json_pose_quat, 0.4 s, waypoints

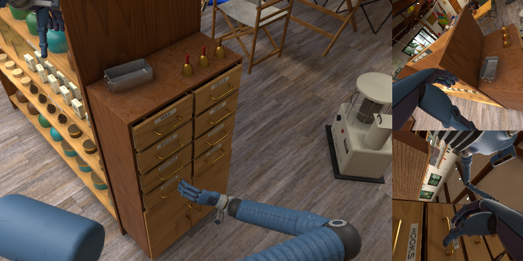R 615 -251 168, 66 74 -12, -50 56 66, 36, tips 15 15 144, 23 67 142, 6 67 142, -10 68 137. L 622 118 846, 0 0 -100, -100 0 0, 116, tips 15 27 139, 23 -111 142, 6 -111 142, -10 -112 137. Camera -230 -296 1402, 69 1 -73, 3 -100 2
{"right": {"position": [0.615, -0.251, 0.168], "rotation": [0.471, -0.040, 0.746, 0.469], "gripper": 0.036, "thumb": [0.015, 0.015, 0.144], "index": [0.023, 0.067, 0.142], "middle": [0.006, 0.067, 0.142], "ring": [-0.010, 0.068, 0.137]}, "left": {"position": [0.622, 0.118, 0.846], "rotation": [0.000, 0.707, -0.707, -0.001], "gripper": 0.116, "thumb": [0.015, 0.027, 0.139], "index": [0.023, -0.111, 0.142], "middle": [0.006, -0.111, 0.142], "ring": [-0.010, -0.112, 0.137]}}

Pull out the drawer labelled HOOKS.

{"right": {"position": [0.610, -0.246, 0.117], "rotation": [0.329, 0.180, 0.774, 0.511], "middle": [0.006, 0.066, 0.142]}, "left": {"position": [0.622, 0.119, 0.846]}}
